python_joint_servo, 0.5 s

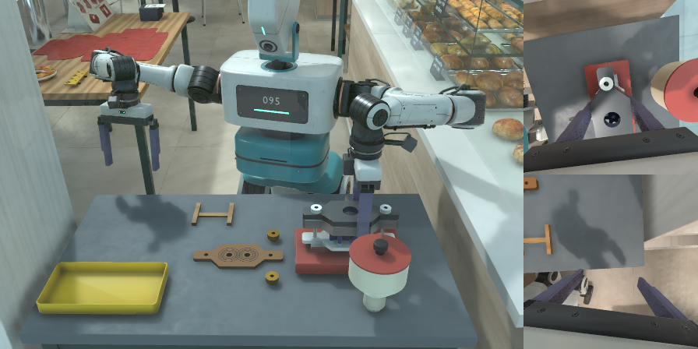R joints 146 80 -121 127 -73 98 -138, 344 -340 94, 14 1 -99, 8 -100 0, 128. L joints 115 55 -96 98 -74 102 -30, 451 295 108, 0 0 -100, 96 27 0, 80. Torso joints 193. Base. Camera 1384 386 788, -81 -27 -52, -31 95 -3
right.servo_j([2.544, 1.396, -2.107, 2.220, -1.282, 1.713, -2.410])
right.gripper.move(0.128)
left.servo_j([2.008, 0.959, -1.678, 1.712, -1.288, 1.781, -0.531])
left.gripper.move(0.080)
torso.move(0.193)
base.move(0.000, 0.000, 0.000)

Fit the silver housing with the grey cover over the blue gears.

right.servo_j([2.545, 1.398, -2.107, 2.221, -1.283, 1.714, -2.410])
left.servo_j([1.969, 0.978, -1.685, 1.742, -1.313, 1.738, -0.526])
left.gripper.move(0.067)
